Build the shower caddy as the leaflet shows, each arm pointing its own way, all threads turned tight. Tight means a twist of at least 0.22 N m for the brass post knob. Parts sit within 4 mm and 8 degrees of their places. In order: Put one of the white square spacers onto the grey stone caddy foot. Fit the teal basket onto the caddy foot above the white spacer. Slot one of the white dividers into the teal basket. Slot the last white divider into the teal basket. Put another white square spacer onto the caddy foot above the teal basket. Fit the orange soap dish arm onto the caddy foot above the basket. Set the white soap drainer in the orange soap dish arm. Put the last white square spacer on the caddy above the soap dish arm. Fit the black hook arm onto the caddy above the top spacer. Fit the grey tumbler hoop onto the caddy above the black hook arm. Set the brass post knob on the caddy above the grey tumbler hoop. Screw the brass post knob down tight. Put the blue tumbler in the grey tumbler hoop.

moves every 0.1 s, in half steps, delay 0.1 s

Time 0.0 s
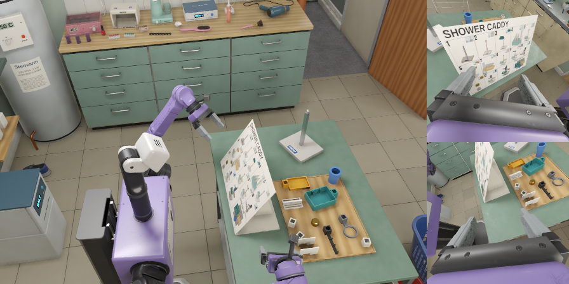C545 R545790413497566575600509496094e481766321 L496791554564562454448490415094e412823562

hold
R500496500 L500496500
R500486500e500486500 L500486500e500486500
R500470500e500470500 L500470500e500470500
R500454500e500454500 L500454500e500454500
R500440500e500444500 L499440498e502444504
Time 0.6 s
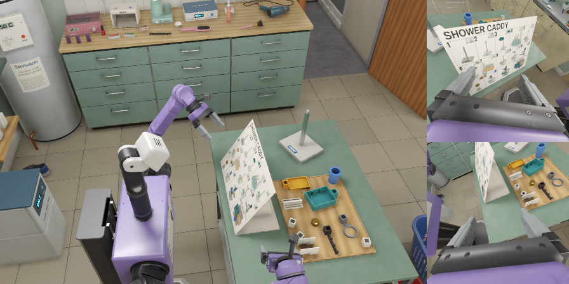C545 R545787413497566575600509496094e481762321 L496788554564562454448490415094e412819562

R500434500e501442502 L499434498e505438504
R500436500e500442500 L500436500e504440503
R500440500e500442500 L500440500e501440502
R499444498e500444500 L500444500e500444500
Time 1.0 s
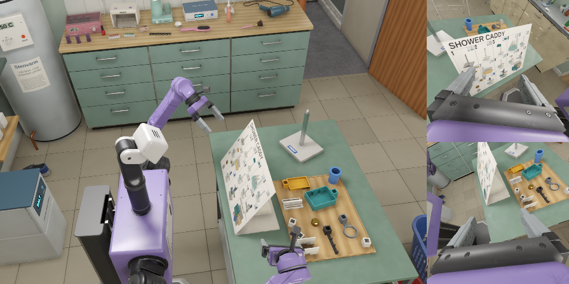C545 R545777413497566575600509496094e481753321 L496777554564562454448490415094e412809563

R499444498e500444500 L500444500e500444500
R500444500e500444500 L500442500e500444500
R500446500e500444500 L500444500e499444498
R500444500e500442500 L500444500e499444498
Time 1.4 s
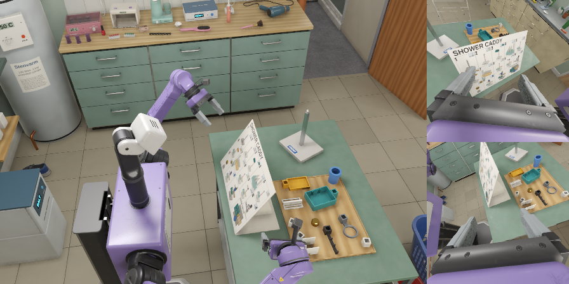C545 R545768413497566575600509496094e481743321 L496768554564562454448490415094e412799563

R500444500e500442500 L500444500e499444498
R500444500e500442500 L500444500e499444498
R500452500e499446498 L500452500e495448496
R500466500e499458498 L500466500e494462494
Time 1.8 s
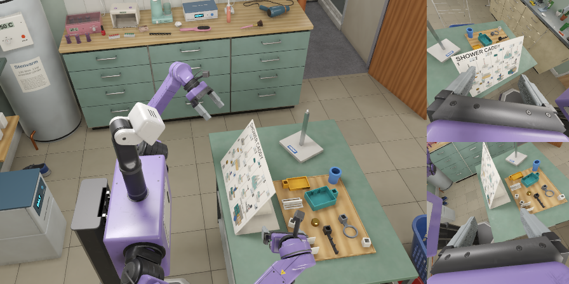C545 R545759413497566575600509496094e481734321 L496759554564562454448490415094e412790562

hold
hold
R500498500 L500498500
hold
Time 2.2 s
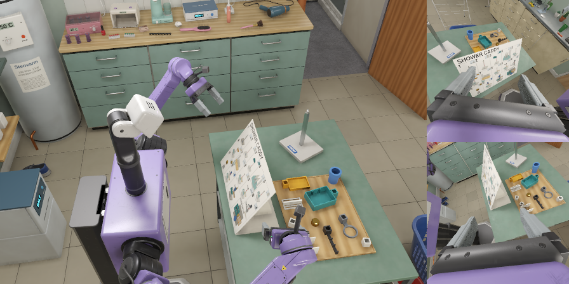C545 R545756413497566575600509496094e481731321 L496756554564562454448490415094e412788562

hold
hold
B500500504
B500500510
B500500518
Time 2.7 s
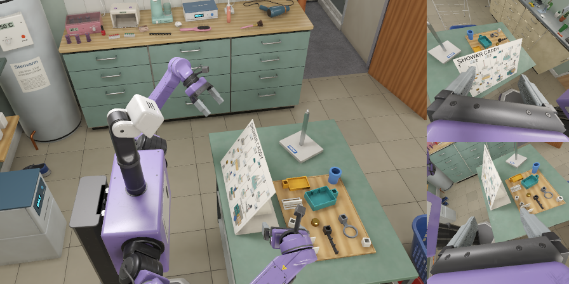C545 R545756414496566575600509497094e482731322 L495756555564562455449490414094e410788562

B500500525
B500500531
R499500503 L498500501 B500500537
B500500543
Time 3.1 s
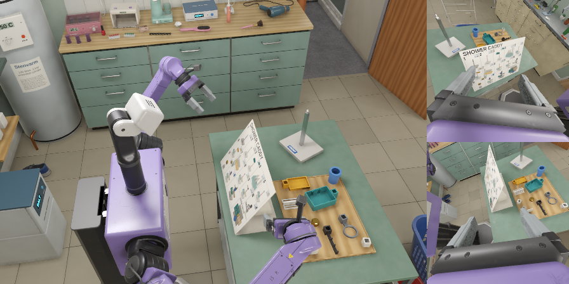C545 R547755424490566574599509506094e491731327 L485756561568562460456490411094e400788560

L498500501 B500500549
B500500555
R499498503 B500500560
L498498501 B500500565
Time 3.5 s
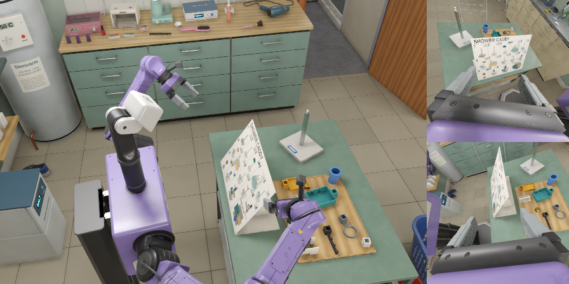C545 R548756443479566572597509520094e507731339 L466756569573562471470490405094e382788556

B500500569
L497498499 B500500574
L497500499 B500500578
B500500581
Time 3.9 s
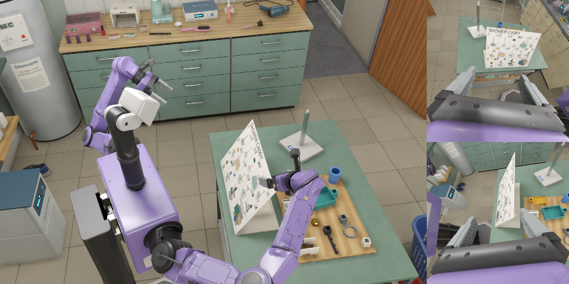C545 R544755469465566566591509540094e526731358 L438756575578562486490490401094e359788545

B500500584
B500500587
B500500589
B500500590
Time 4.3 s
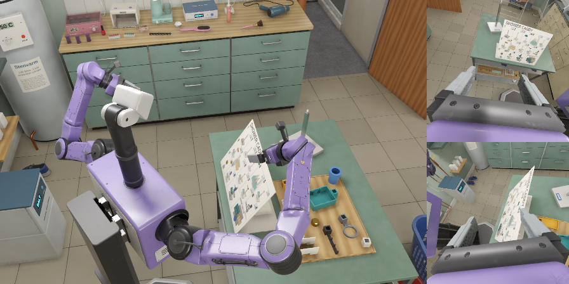C545 R533755497450566556579509561094e542731386 L405756575579562505514490402094e335788527

B500500591
R500500500 B500500592
B500500592
B500500591
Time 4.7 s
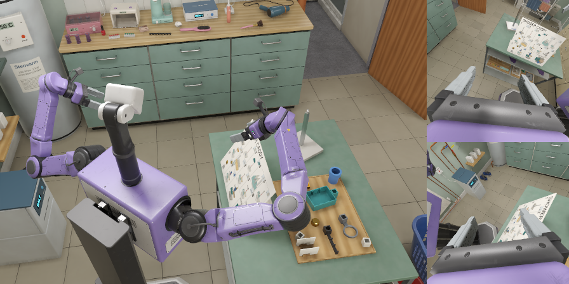C545 R514755524437566541561509579094e551731418 L370756566575562525539490409094e315788502

B500500590
B500500589
B500500587
B500500584
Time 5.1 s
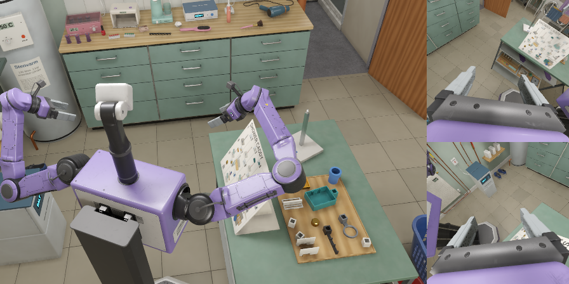C545 R490756544429566524539509592094e552731451 L340756549566562543561490421094e303788473

B500500581
B500500578
B500500574
B500500570
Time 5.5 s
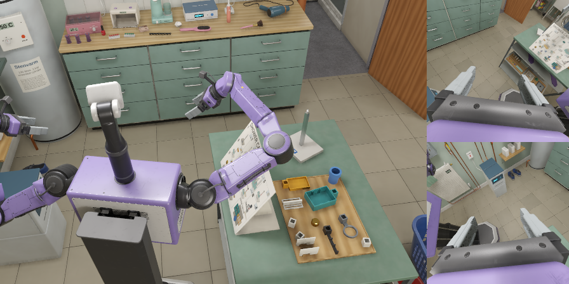C545 R465755556426566508518509598094e546731479 L318756528555562556577490436094e298788446

B500500565
B500500560
R502500499 B500500554
B500500548
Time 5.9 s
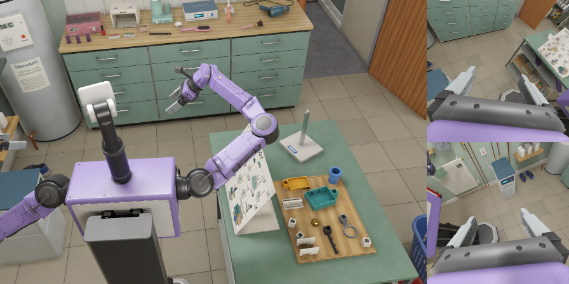C545 R444755562425566495501509600094e537731500 L304756509544562565586490451094e299788424

B500500542
L501500502 B500500536
B500500530
R502500499 B500500524
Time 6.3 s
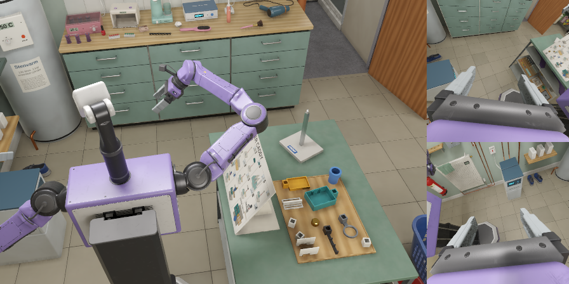C545 R430755563426566487490509599094e530731512 L297756496537562569591490460094e301788411

L503498501 B500500517
R504500500 L504498503 B500500510
B501500503
B507500493
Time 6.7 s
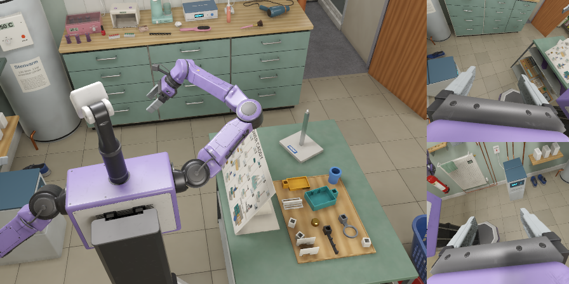C545 R426755564427566484487509599094e528731516 L295756492535562571592490463094e302788407

L501500502 B518500480
B531499466
B542498454
R503506514 L501504515 B552497445
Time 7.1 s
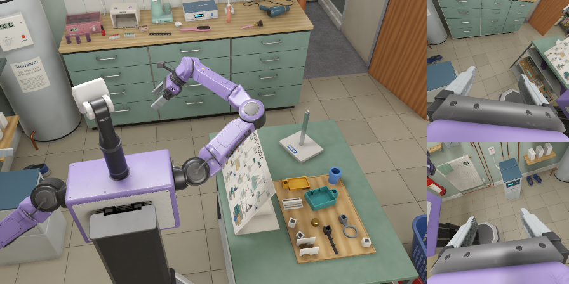C545 R435755572426566491495508600094e532731517 L298756511540561568589490456094e297788428

L504502512 B560497438
B566496432
L504498503 B569495427
B571495424
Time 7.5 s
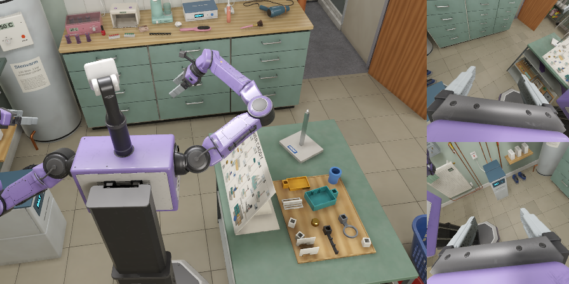C545 R457755594425566505514509599094e541731520 L311756560553561559579490440094e294788478

B570495427
B567496430
B562496435
B556497442
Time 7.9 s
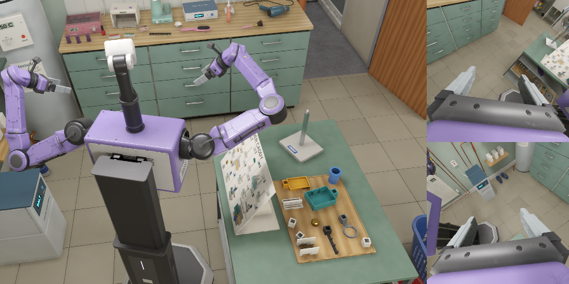C545 R484756612428566519533509594094e552731522 L335756608563562547565490425094e301787529

B547497451
B536498462
B524499475
R494496492 L495498491 B512499489
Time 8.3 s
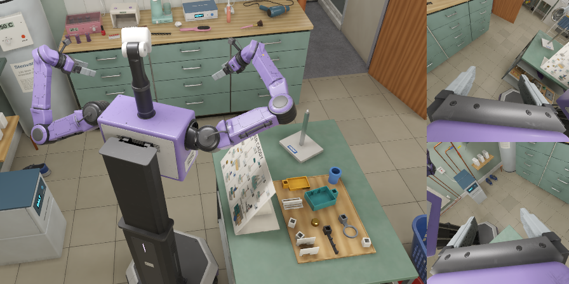C545 R502756619430566528544509589094e558731522 L353756633568562539556490418094e310787559

R492494493 L492498489
hold
hold
hold
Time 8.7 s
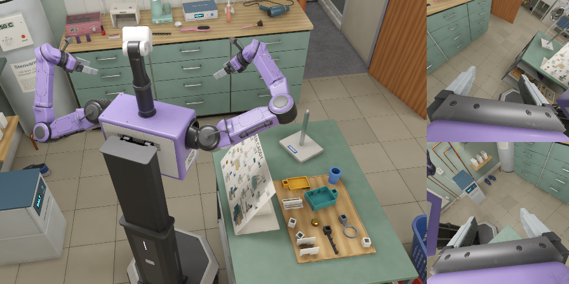C545 R501755618431566528544509589094e558731523 L352756632568561539556490418094e311788559

hold
L502500504
R499500498
hold
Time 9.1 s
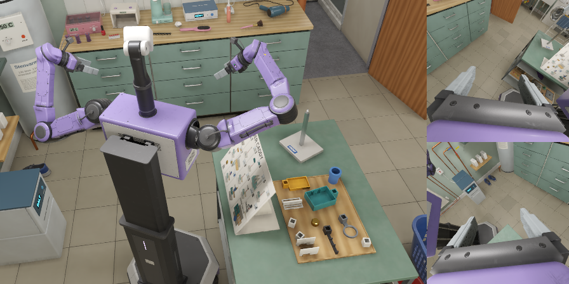C545 R502755619431566528545509589094e558731522 L353756633568562539556490418094e311788560

hold
hold
hold
B500500500
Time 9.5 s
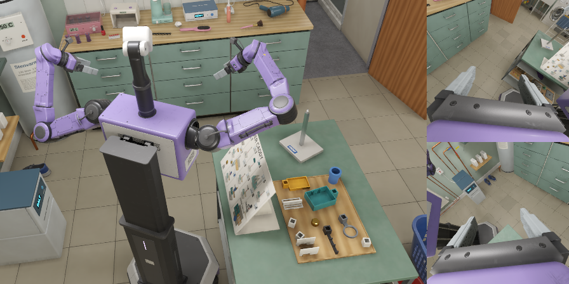C545 R502755619431566528545509589094e558731522 L353756633568562539556490418094e311788560

R506504506499504498500
R519514519500510496500
R539528540501522493500
R566546560501534488500
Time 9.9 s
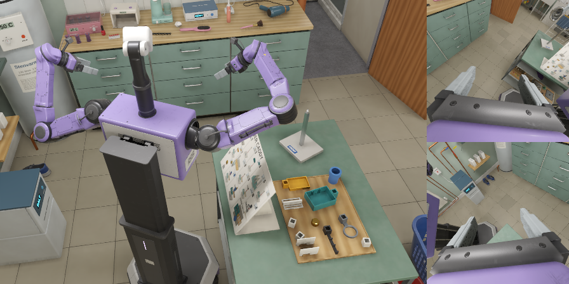C545 R504757621433568531549508587094e558731523 L353756633569562539556490418094e311788560

R594560579503546485500
R626572592505556479500e496494514
R657580600509566475500e494492514
R687584601513574468500e492490520
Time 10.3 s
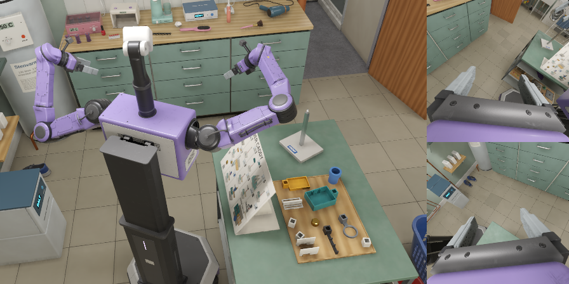C545 R522768635452573549572501570094e558731525 L353756633568562539556490418094e311787560

R718582595519578463500e492492520
R743570582526578459500e492492520
R760554564533572455500e491490521
R766530545539564450500
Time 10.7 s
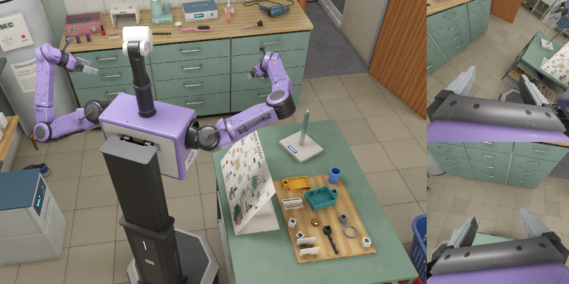C545 R559781650493571570592477533094e557730528 L353756633568562539556490418094e311788560

R760504525544552445500
R741478506547538443500e489490522
R711458493544520443500e487486523
R675444480538500444500e484480525
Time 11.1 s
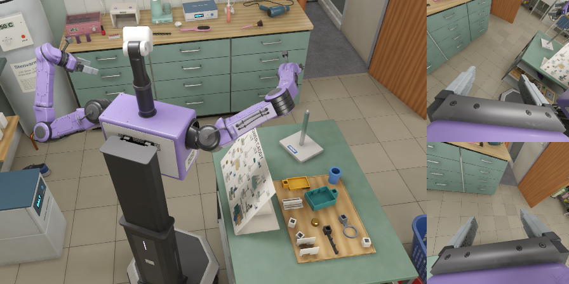C545 R599780653530549582584446501094e556729531 L353756633568562539556490418094e311788560

R636440471528482447500e484482526
R600448463514468454500
R568462453497458461500
R543482441480452470500
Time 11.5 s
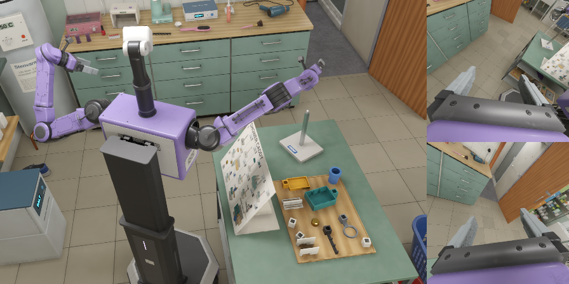C545 R618772647529530591566425504094e553726536 L353756633568562539556490418094e311788560

R524502426464452478500
R516516410451456485500
R513526396441464491500
R516526385434474494500
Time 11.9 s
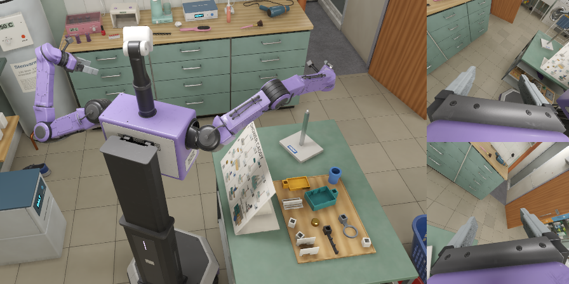C545 R622773634510549587552423537094e551725537 L353756633568562539556490418094e311788560

R520522379431484498500
R524516379433492497500
R522508384438498499500
R522500396444502498500
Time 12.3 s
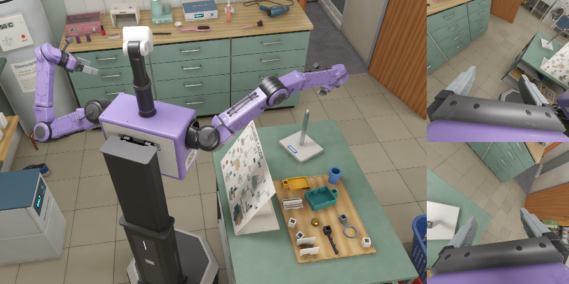C545 R625776614505577563547442567094e550723539 L353756633568562539556490418094e311788560

R518494414453504497500
R513494434465504498500
R507496458478504498500
hold
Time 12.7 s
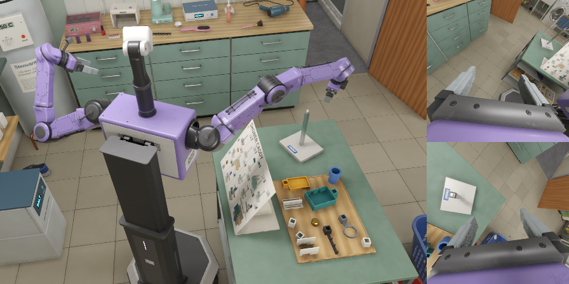C545 R628775602508589544548458577094e549722540 L353756633568562539556490418094e311787560

hold
hold
hold
R502508483500510504460
R505518463499520507460
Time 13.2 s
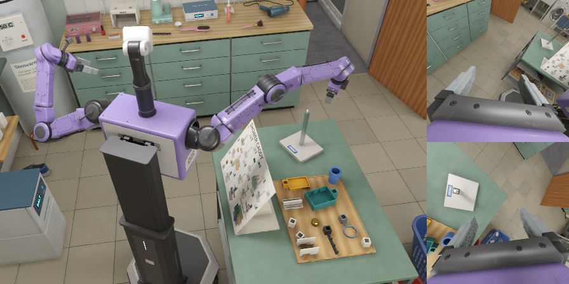C545 R628775600508590543549459577086e548721540 L353756633568562539556490418094e311787560

R508528437501532511460
R510536420499540512482
R510540409502546512500
R511544406501548515500
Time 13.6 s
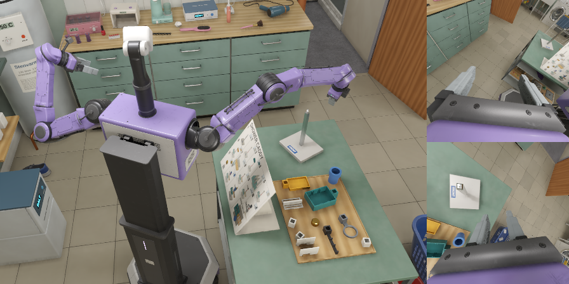C545 R630780589511591541566463565037e547716535 L353756633568562539556490418094e311787560

R511544406503548514500e493478474
R511544406503548514500
R511544406505548513500
R511542406507548512500
